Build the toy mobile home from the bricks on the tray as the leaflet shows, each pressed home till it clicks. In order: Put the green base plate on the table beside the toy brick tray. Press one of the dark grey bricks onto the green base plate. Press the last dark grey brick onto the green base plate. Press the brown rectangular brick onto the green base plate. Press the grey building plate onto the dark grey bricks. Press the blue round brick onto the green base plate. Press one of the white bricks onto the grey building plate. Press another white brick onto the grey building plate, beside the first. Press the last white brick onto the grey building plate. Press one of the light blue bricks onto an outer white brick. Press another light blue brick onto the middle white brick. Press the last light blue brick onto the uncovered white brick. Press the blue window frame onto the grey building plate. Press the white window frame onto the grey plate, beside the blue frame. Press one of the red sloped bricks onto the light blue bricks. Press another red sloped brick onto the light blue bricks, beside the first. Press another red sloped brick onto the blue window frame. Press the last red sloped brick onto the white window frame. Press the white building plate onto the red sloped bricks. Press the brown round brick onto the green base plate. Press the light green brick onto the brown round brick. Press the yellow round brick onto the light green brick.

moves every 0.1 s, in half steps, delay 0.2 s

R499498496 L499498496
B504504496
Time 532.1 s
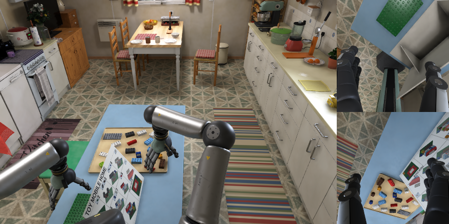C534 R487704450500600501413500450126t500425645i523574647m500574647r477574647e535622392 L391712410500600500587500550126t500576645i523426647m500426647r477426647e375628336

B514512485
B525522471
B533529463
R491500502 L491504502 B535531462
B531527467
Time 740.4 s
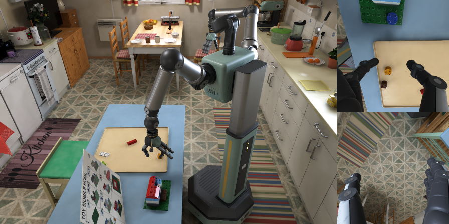C534 R586680748500600501424501435126t500425645i523574647m500574647r477574647e648598701 L472745502500600499402500518056t500537645i523398629m500464647r477397629e505601500

L472506561500572500500
L470506559500572500500
L466506557498572501500
L464506554500572503500
L463506553501570502500
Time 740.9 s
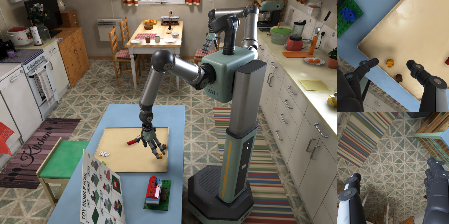C534 R586680748500600501424501435126t500425645i523574647m500574647r477574647e648598700 L464747519500600499436501577056t500537645i523398629m500464647r477397629e495603506

L461508554500572500500
L463506553498572501500
L464506554500572503500
L463506553500570503500
L463506553501570502500
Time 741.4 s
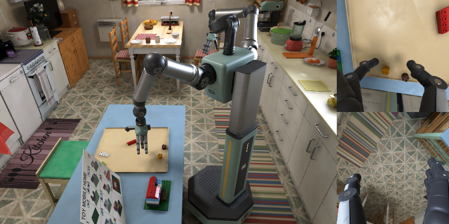C534 R586680748500600501424501435126t500425645i523574647m500574647r477574647e648598700 L452749534499600499500501600056t500537645i523398629m500464647r477397629e485608511

L463506553501572502500
L463506553500574500500
L463506553500572500500
L463508553501568502500
L464510551500546503500
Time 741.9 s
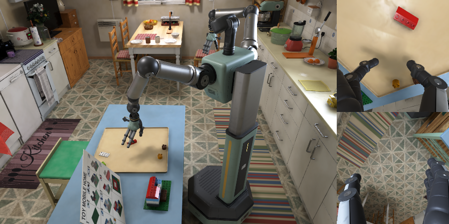C534 R586680748500600501424501435126t500425645i523574647m500574647r477574647e648598700 L441751549499600500564501577056t500537645i523398629m500464647r477397629e476615516

L466514550498524501500
L471518541500510500500
L480520529
L490520516
L499518506
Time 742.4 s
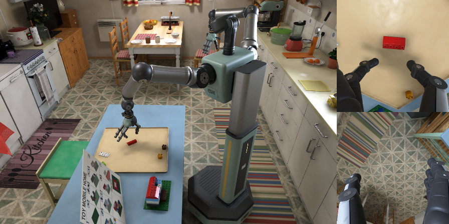C534 R586680748500600501424501435126t500425645i523574647m500574647r477574647e648598700 L431755563499600500584501554056t500537645i523398629m500464647r477397629e468625522

L504510499
hold
hold
L504514499
L504530499
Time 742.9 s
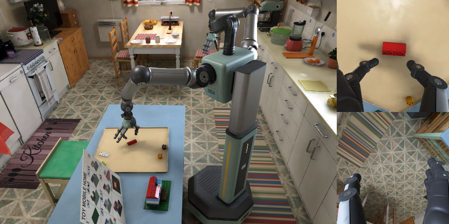C534 R586680748500600501424500435126t500425645i523574647m500574647r477574647e648598700 L429759564499600501584501554056t500537645i523398629m500464647r477397629e465629524

L505536496499500498500
L503530498
L505524496
L505516496
L505506496
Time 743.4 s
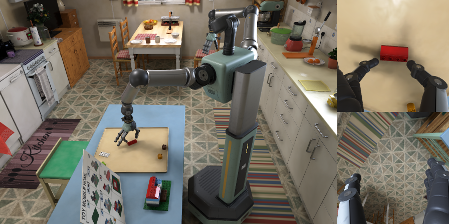C534 R585680748500600501424501435126t500425645i523574647m500574647r477574647e648598700 L429767565500600500584500554056t500537645i523398629m500464647r477397629e463635526

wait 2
Lt500498500m500502500
Lt500495500m500505500
Lt500491500m500509500
Lt500489500m500511500
Lt500497499m500504499
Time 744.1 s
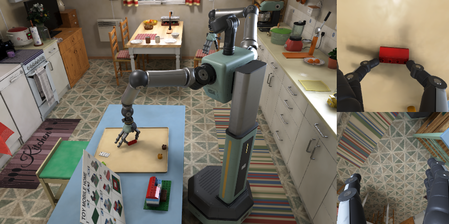C534 R586680748500600501424500435126t500425645i523574647m500574647r477574647e648598700 L429769565499600500584500554052t500535645i523398629m500466647r477397629e462636527

Lt500493499i500503503m500510498r500504503
Lt500493498i500505504m500512497r500506505
Lt500492498i500506505m500512497r500506505
Lt500493498i500506505m500512497r500506504
Lt500492498i500506505m500514497r500506505
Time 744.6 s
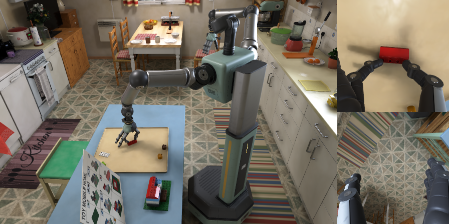C534 R586680748500600501424500435126t500425645i523574647m500574647r477574647e648598700 L429769565499600500584500554038t500528644i523401632m500473646r477401632e462636527

Lt500491498i500507505m500515496r500507505
L505498496t500490498i500507505m500516496r500506504
L505488496t500489497i500507504m500517495r500507504
L506476495i500507504m500518495r500507504e496486518
L508464491i500507504m500517495r500507504e501470517
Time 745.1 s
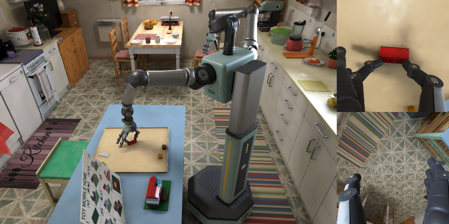C534 R586680748500600501424500435126t500425645i523574647m500574647r477574647e648598700 L429768564499600500584500554037t500528645i523410639m500473646r477410639e462636527

L514456482500498500500i500507504r500507504e507470505
L520458467500486500500t500490497i500506503r500507503
L524464456500472500500
L527470451500454500500
L529476449499436498500i500502501m500516495r500501501
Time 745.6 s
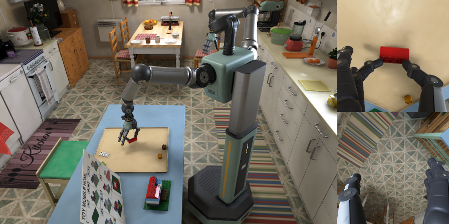C534 R586680748500600501424500435126t500425645i523574647m500574647r477574647e648598700 L432759559499600500580500560037t500528645i523419644m500473646r477420644e466627524

L529484449499430498500
L529486446500430500500
L529486446500428500500
L531488445499428498500
L529490446499430498500
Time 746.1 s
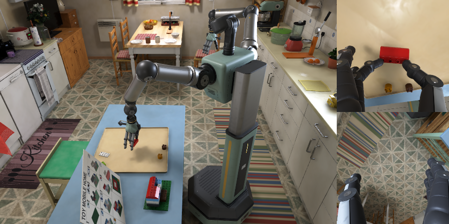C534 R586680748500600501424500435126t500425645i523574647m500574647r477574647e648598700 L439753545499600500529500596037t500528645i523422645m500473646r477422645e474619515

L530490448500430500500
L527488448500428500500
L529488446500428500500
L529488446500430500500
L529490446500430500500
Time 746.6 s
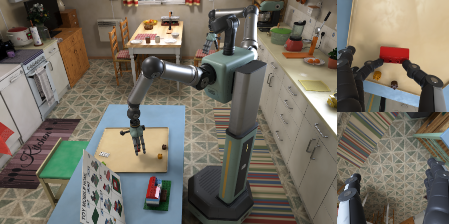C534 R586680748500600501424500435126t500425645i523574647m500574647r477574647e648598700 L447750529500600500455500589037t500528645i523422645m500473646r477422645e484612509

L529490446502430499500
L529488446500428500500
L529488446500428500500
L528488445500428500500
L528490445499428498500
